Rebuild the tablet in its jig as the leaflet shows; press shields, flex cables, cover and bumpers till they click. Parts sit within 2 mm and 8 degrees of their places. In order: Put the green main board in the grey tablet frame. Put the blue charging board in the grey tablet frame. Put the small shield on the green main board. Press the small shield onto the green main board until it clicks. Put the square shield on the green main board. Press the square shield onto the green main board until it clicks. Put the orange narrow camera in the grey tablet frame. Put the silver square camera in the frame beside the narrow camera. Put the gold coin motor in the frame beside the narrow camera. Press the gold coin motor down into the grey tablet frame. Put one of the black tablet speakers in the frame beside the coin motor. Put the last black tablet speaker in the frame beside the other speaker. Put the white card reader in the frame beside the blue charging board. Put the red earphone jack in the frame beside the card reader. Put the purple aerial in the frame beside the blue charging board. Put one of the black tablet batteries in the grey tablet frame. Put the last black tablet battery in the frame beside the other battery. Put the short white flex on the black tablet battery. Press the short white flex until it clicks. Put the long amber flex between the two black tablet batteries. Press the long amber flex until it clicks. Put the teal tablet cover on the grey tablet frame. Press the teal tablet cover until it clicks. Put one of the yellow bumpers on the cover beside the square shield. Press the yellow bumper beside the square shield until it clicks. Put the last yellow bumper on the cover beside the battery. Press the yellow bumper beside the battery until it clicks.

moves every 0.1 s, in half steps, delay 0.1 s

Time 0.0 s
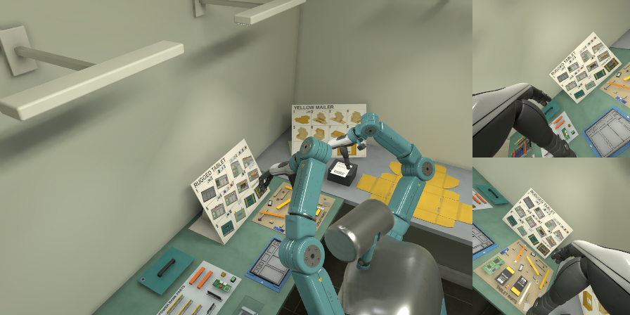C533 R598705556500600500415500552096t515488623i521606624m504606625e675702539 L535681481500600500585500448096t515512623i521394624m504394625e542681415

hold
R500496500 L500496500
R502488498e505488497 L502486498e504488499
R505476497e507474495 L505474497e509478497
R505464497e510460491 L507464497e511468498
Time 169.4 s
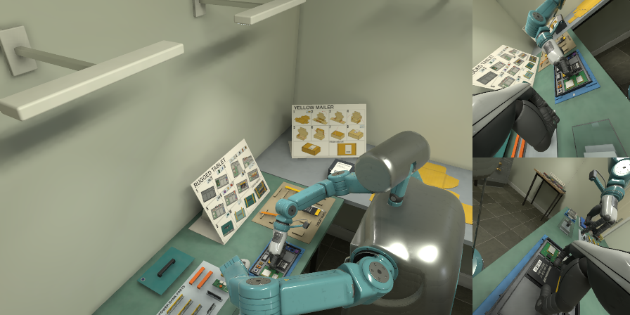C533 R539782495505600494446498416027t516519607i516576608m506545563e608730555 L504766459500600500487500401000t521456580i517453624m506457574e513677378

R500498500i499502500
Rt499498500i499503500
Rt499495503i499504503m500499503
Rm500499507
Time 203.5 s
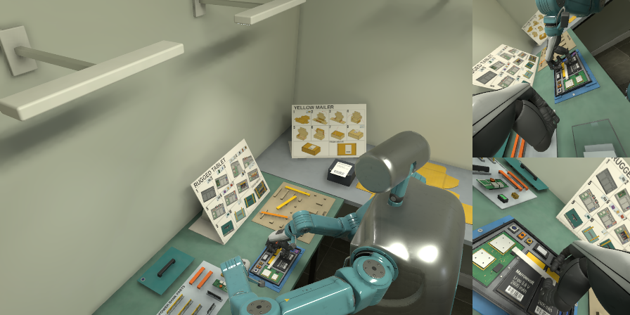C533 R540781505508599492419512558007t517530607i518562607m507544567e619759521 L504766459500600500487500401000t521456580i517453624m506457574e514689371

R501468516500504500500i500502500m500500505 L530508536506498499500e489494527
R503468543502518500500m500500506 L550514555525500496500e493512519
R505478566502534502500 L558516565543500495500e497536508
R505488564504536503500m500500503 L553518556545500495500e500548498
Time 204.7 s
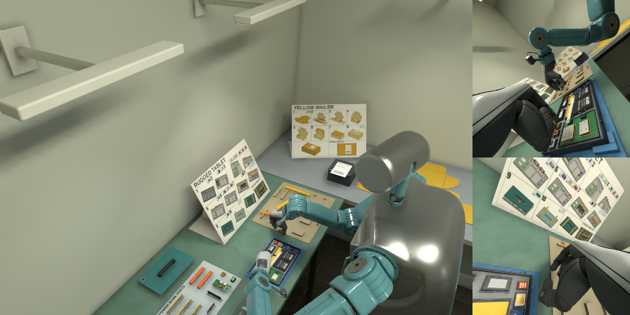C533 R542775534502600493459507591009t517529606i518564608m507543574e617757525 L527773485508582556489557418000t521456580i517453624m506457574e524727371

R504500561506538501500 L519514521521498497500
R506502586506552501500 L515520519
R506502594506562499500 L510520514
R505502588506562499500 L505514507
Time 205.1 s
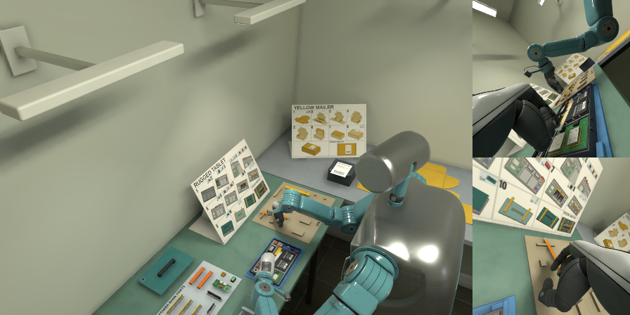C533 R543775551500600496493504600009t517529606i518564608m507543574e613754527 L530776489508577564491564424000t521456580i517453624m506457574e532739372

R504504570506558499500 L502510500
R503506555506550499500 L500508498e500500502
R502506535504536499500 L502506500
R501504516
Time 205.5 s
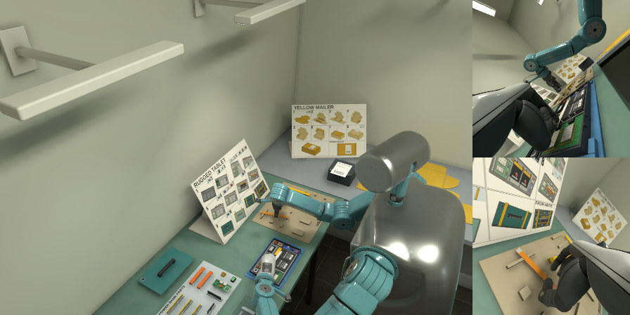C533 R544776563500600500529500596009t517529606i518564608m507543574e606749528 L530778490508577564490564424000t521456580i517452625m506457574e533739373

L502504498
L502506498
R500500500500500500500 L504506499
L504506499
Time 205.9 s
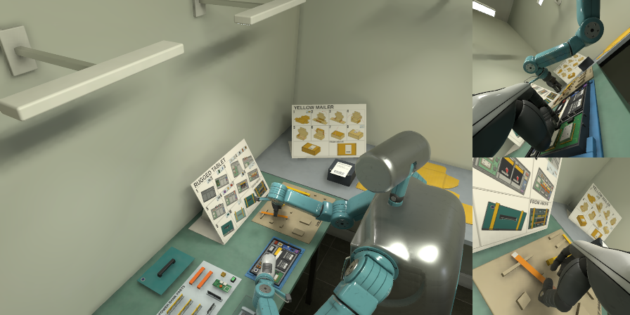C533 R544776563500600500531500595009t517529606i518564608m507543574e606749528 L531778489508577564491564424000t521456580i517451625m506457574e533740372

L504498499
L502484498
L502474500496500501500
L498476500491500503500
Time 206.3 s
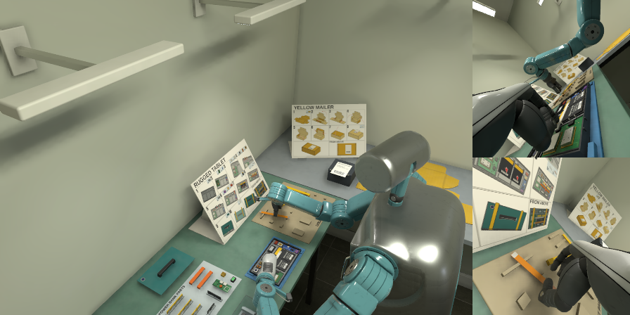C533 R544776563500600500531500595009t517529606i518564608m507543574e606749528 L531775489508577563490563423000t521456580i517452625m506457574e530736372

L498480500488502502500
L498482498484502501500
L498480498486500500500
L497482495486500502500e442388543
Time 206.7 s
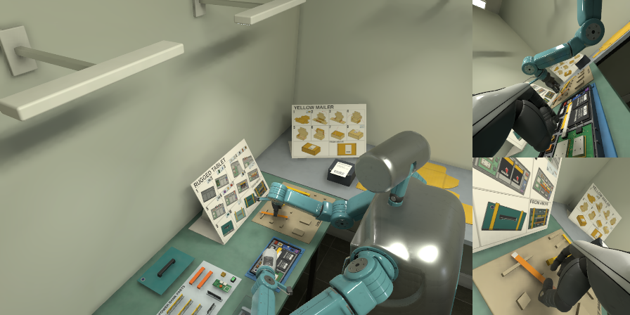C533 R544776563500600500531500595009t517529606i518564608m507543574e606749528 L531771489507583555489556418000t521456580i517452624m506457574e517718376

L493486491479500503500e448376554
L486486486471500503500e459366562
L485490483465500504500
L483490483465500504500
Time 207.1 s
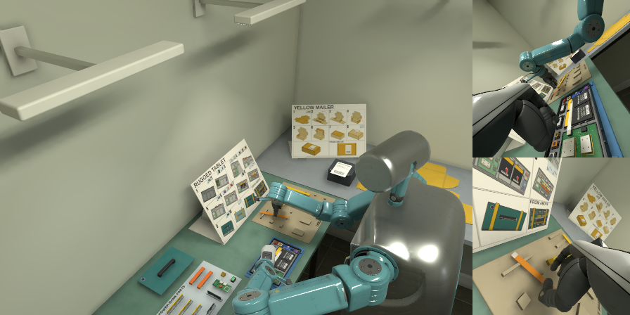C533 R544776563500600500531500595009t517529606i518564608m507543574e606749527 L529769486505592539488540409000t521456580i517452624m506457574e509692389

L478490476473500504500
L477492470481500503500
L484496475
hold
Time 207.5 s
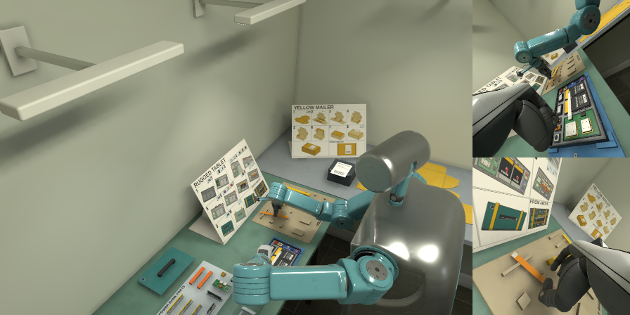C533 R544776563500600500531500595009t517529606i518564608m507543574e606749527 L525768480503597526488526404000t521456580i517452624m506457574e509680392

L498500500
hold
L500500500
L500494500
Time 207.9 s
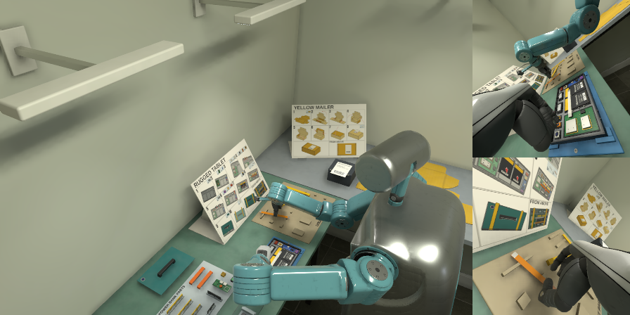C533 R544776563500600500531500595009t517529606i518564608m507543574e606749528 L524768480503597526488526404000t521456580i517452624m506457574e509680392

L500476500
L500460500
L502452500
L500458500
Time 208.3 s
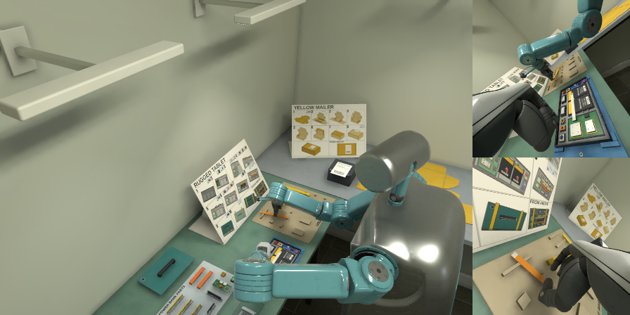C533 R544776563500600500531500595009t517529606i518564608m507543574e606749528 L524760480503597526488526404000t521456580i517452624m506457574e510673391

L500476500
hold
hold
hold
L504500503500502500500
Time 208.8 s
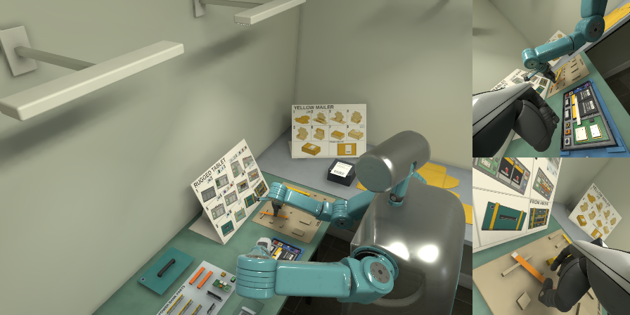C533 R544776563500600500531500595009t517529606i518564608m507543574e606749528 L524757480503597526488526404000t521456580i517452624m506457574e511671390

L515500507500506498500
L534500514501512494500
L554500519502518488500
L567500522502524486500
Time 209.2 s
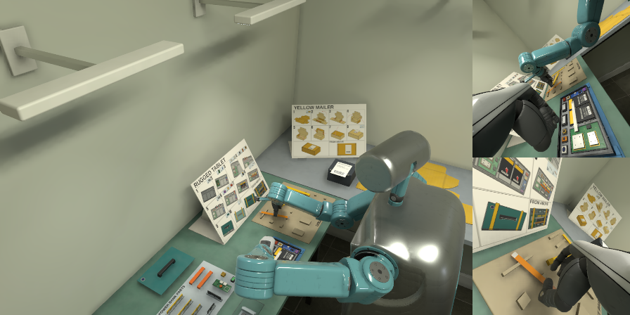C533 R544776563500600500531500595009t517529606i518564608m507543574e606749528 L531757482509596526481527406000t521456580i517452624m506457574e510674392

L575498523502528486500e488550508
L578496521502530488500e490560510
L572498520502528490500e491568507
L562498519501524494500e495576505
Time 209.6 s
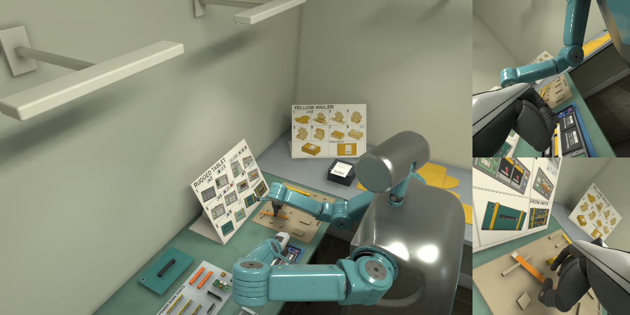C533 R544776563500600500531500595009t517529606i518564608m507543574e605749527 L548757487522595524465530411000t521456580i517452624m506457574e508685395

L546500518500516498500e499582504
L525500520499508504500e504580503
L504502523499498508500e507578497
L484502526500488510500e511574494
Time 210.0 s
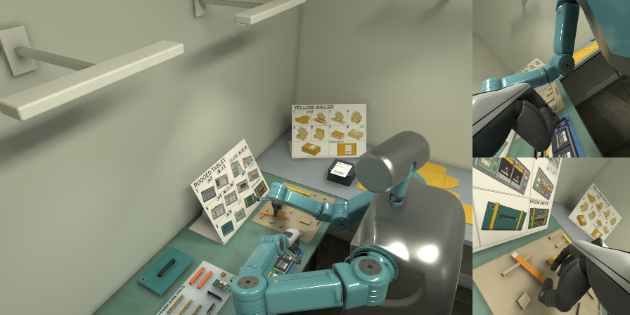C533 R544776563500600500531500595009t517529606i518564608m507543574e605749527 L554757491522595521458529414000t521456580i517452624m506457574e508701395

L465502527500478510500e514570490
L454500523500472510500e516562489
L446500519502470511500e518554489
L445498513503470509500e516544489
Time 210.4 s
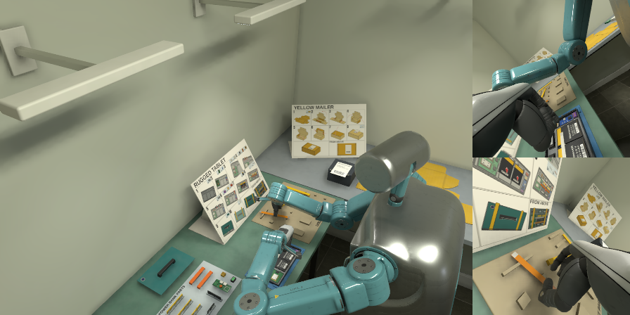C533 R544776563500600500531500595009t517529606i518564608m507543574e605749527 L544757496511596524473526407000t521456580i517452624m506457574e512714393

L450500508501472506500e514536490
L461500506501478506500e511526494
L475500502501486504500e509516495
L490500500500494502500
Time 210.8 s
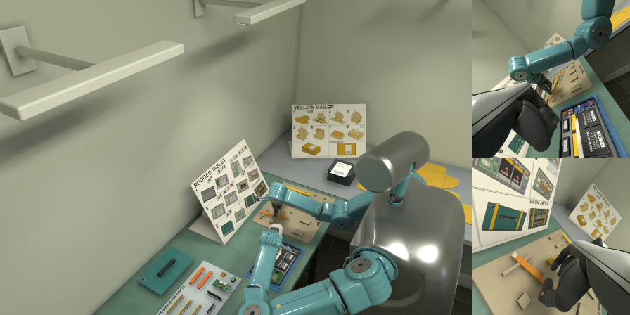C533 R544776563500600500531500595009t517529606i518564608m507543574e605749527 L536757497504597526487526404000t521456580i517452624m506457574e514720391

hold
hold
hold
L502522500
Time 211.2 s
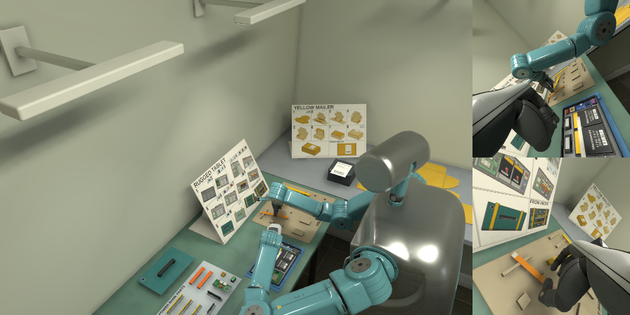C533 R544776563500600500531500595009t517529606i518564608m507543574e605749527 L535757497503597525487526404000t521456580i517452624m506457574e514720391

L502548500
L502568500
L502574498
L500564498
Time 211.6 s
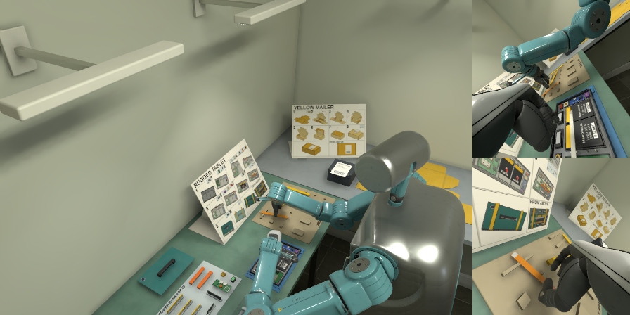C533 R544776563500600500531500595009t517529606i518564608m507543574e605749527 L536770497503597525487526404000t521456580i517452624m506457574e517726391

L500546500
L500528500
L500516500
L500510500
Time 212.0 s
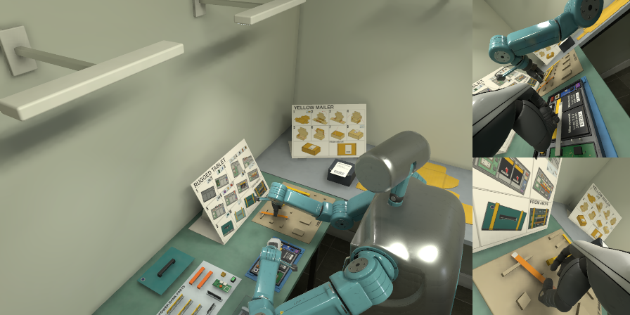C533 R544776563500600500531500595009t517529606i518564608m507543574e605749527 L536777497503597526487526404000t521456580i517452624m506457574e519729391

L500508500
L500510498
L500514498i500499500
L500516498
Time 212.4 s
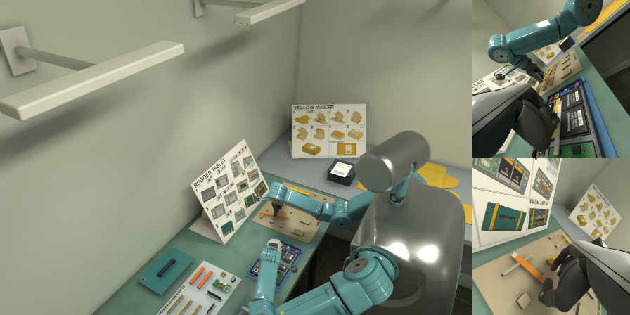C533 R544776563500600500531500595009t517529606i518564608m507543574e605749527 L536777497503596526487527404000t521456580i517453624m506457574e519729391

L500520498i500499500
L501522496i500500501
L501526496i500498501
Li500499501
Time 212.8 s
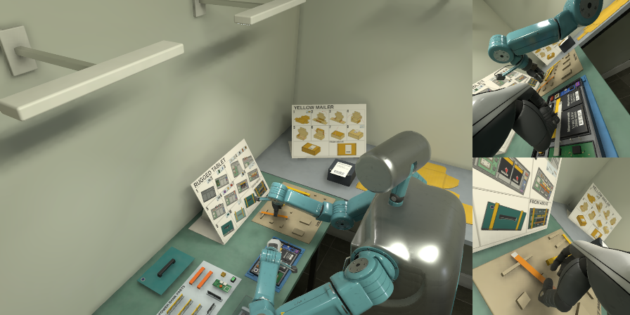C533 R544776563500600500531500595009t517529606i518564608m507543574e605749527 L536777497503596527487528405000t521456580i518454624m506457574e519730391

Li499497501
hold
Li499496501
hold
R496502501 L501514496i499495501
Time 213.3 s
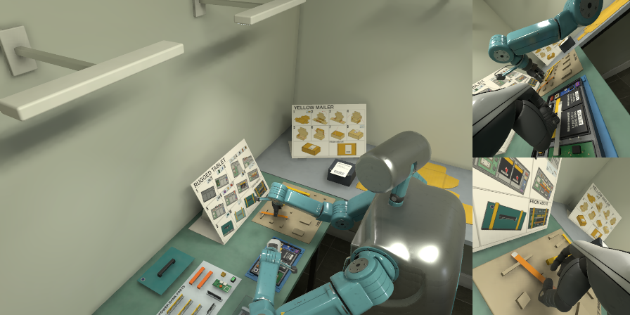C533 R544776563500600500531500595009t517529606i518564608m507543574e605749527 L536778497503596527487528405000t521456580i518455624m506457574e519730391

R493506503 L501492496
R491508503 L492468487494498499500i499496501
R493508503 L475444469492500501500
R493508503 L454444446488500502500i500499500
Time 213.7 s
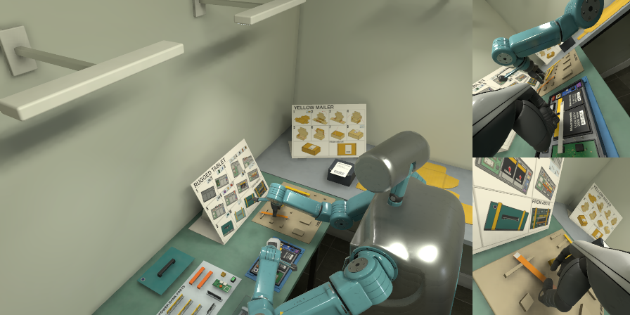C533 R543777564500600500531500595009t517529606i518564608m507543574e605749527 L533772494503597523488523404000t521456580i517453624m506457574e517725388

R493510503 L436460422483500503500
R494510501 L424478408479500503500i500499500
R498510500 L421490403480500501500i500499500
R500510500502500500500 L424496410482500501500
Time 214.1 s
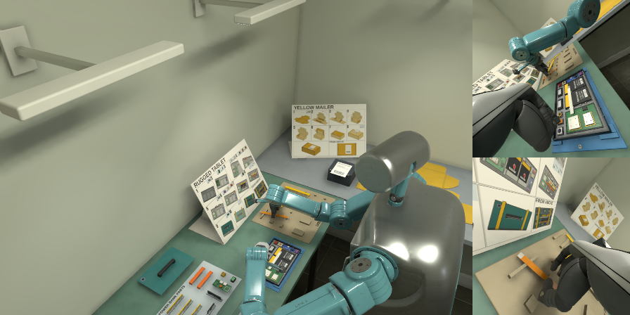C533 R542779564500600500531500595009t517529606i518564608m507543574e604748526 L519766475501599510487510401000t521456580i518455624m506457574e516713376

R500510500 L432500420484500501500i500499500
R500510500 L445500432486500502500i500499500e507472469
R500510500 L456500448
R500508500t500505500i500495500 L471500467496500501500i500499500
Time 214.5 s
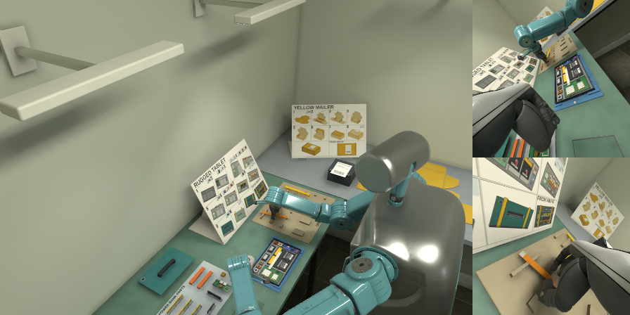C533 R542781564500600501531499595009t517529606i518564608m507543574e604749526 L506766461500600501487501401000t521457580i518455623m506457574e518708368

L487502484
hold
Ri500495500 Li500499500
Rt500501500i500495500
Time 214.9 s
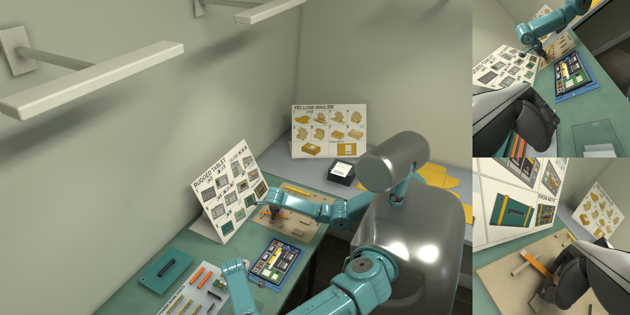C533 R542782564500600501531499595002t517534606i518559608m507543574e604749526 L504766458500600500487500401000t521457580i518456623m506457574e518707367

Rt500501500
Rt500498500i500499500
Rt500501499i500498499m500500499
Rt501502498i501497498m500500497
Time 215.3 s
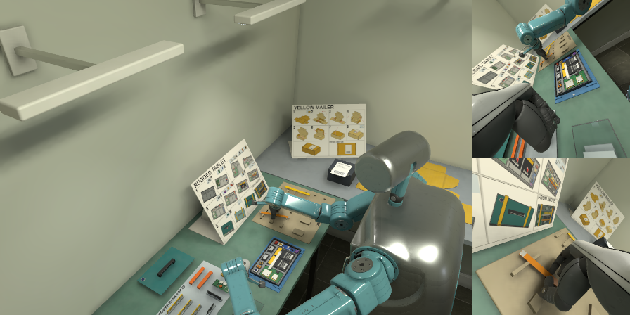C533 R542782564500600501531499595001t517534606i518556608m507543574e604749526 L505766459500600500487500401000t521457580i518456623m506457574e518707367

Rt501504499i501496498
Rt501504499i501495498m500500497
Rt500503499i501496498m500500497
Rm500500497
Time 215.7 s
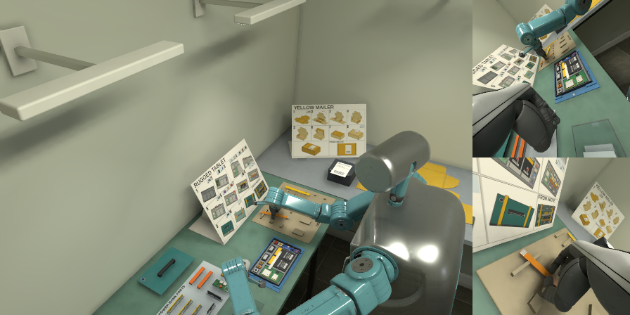C533 R542782564500600501531499595001t518534606i519556608m507543570e604749526 L505766459500600500487500401000t521457580i518456623m506457574e518707367

Rm500500497
hold
R500498500
R501484496
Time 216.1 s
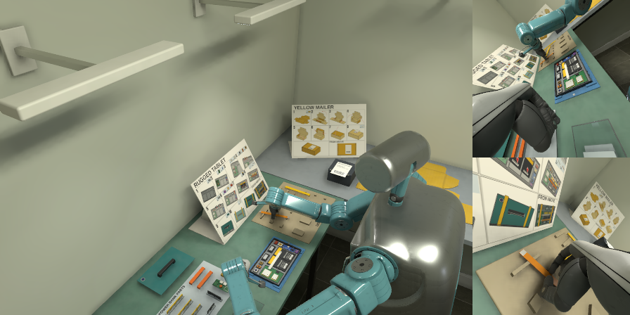C533 R542782564500600501531500595001t518534606i519556608m507543567e604749526 L505766459500600500487500401000t521457580i518456623m506457574e518707367

R500468488500498500500
R503468460500482498500
R503476432500462498500
R506486404498448500500
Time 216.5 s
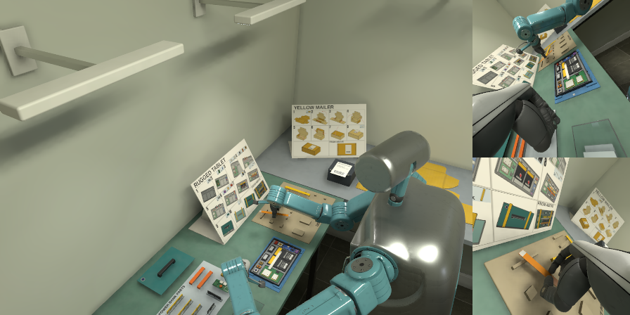C533 R542776556500600501518499598001t518534606i519556608m507543567e607751524 L505766459500600500487500401000t521457580i518456623m506457574e518707367

R508492390498440500500
R508496382498434500500
R508498380500430500500e543526487
R508500380498428500500e538520492
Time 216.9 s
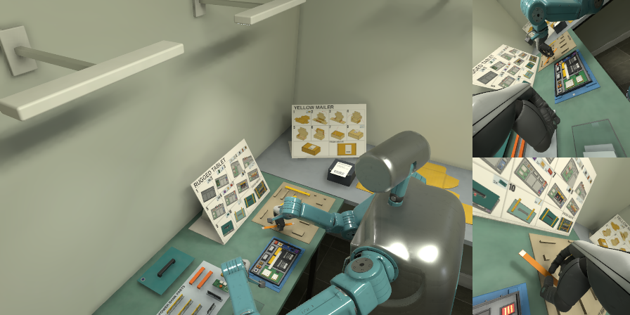C533 R544774532500600501472499596001t518534606i519556608m507543567e616758520 L505766459500600500487500401000t521457580i518456623m506457574e518707367

R508502380498428500500e532516491
R507504386498432498500e524512490
R506506393498436500500e517508493
R505508410498444500500
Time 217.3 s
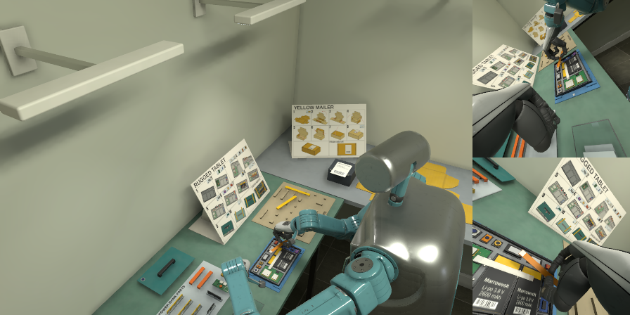C533 R545775508500600500429500570001t518534606i519556608m507543567e621761518 L505766459500600500487500401000t521457580i518456623m506457574e518707367

R504512428498456500500
R501522458498474500500
R501528484
R500520498
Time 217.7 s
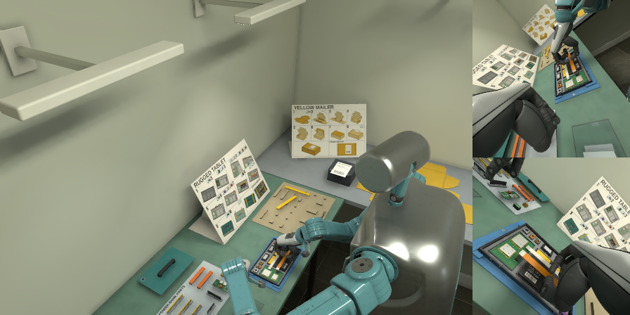C533 R546779498501600500416501554001t518534606i519556608m507543567e624762517 L505766459500600500487500401000t521457580i518456623m506457574e518707367

hold
hold
hold
R500504502498500500500
R497506504496500497500t500504498
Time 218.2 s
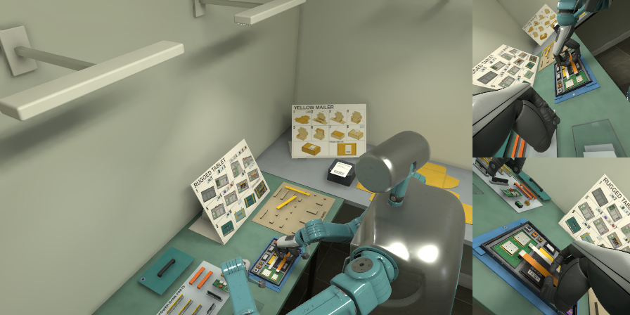C533 R546780498501600499416501554001t518534606i519556608m507543567e625762517 L505766459500600500487500401000t521457580i518456623m506457574e518707367

R498508502m500501499
R500508500498500500500t500503499i500497499
Rt500501500i500499500m499500500
Rt500499500i500501500m500499501
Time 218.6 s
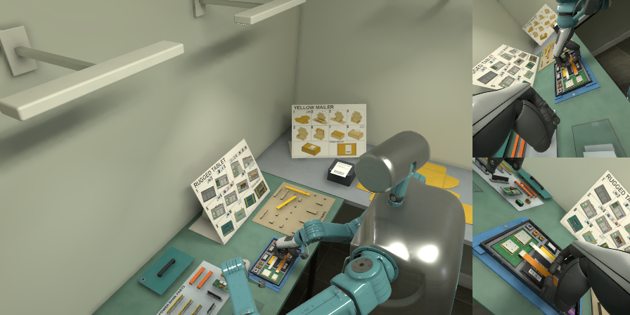C533 R546782498502600498416503554001t518534607i519556608m506544567e625762517 L505766459500600500487500401000t521457580i518456623m506457574e518707367

Rt500498500i500502500
Rt500497500i500503500
Rt500497500i500503500
Rt500497500i499506500m500500503
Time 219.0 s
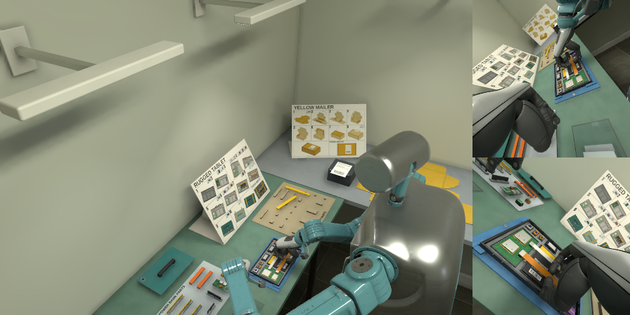C533 R546782498501600498416503554004t518531607i519559608m507543568e625762517 L505766459500600500487500401000t521457580i518456623m506457574e518707367

Rt500499500m500500505
Rm500500505
Rm500500504
hold
